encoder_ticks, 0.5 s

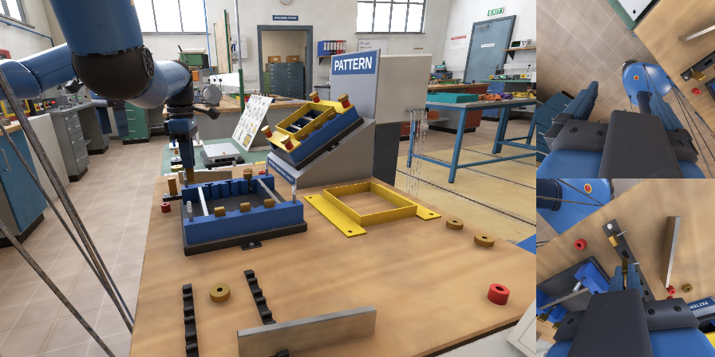R joints -39 9 85 0 -93 -89, 399 47 98, 1 1 -100, 78 62 1, 9. L joints 18 -13 122 0 -110 -18, 337 299 175, 0 0 -100, 0 -100 0, 94. Torso joints 845. Base. Camera -64 -588 313, 74 58 -34, 60 -80 -4
1599,2148,3016,2048,986,1035,9,2253,1906,3438,2049,802,1843,94,845,0,0,2048

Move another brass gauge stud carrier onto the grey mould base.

1623,2117,3124,2049,905,1661,0,2253,1905,3438,2049,802,1843,94,845,0,0,2048
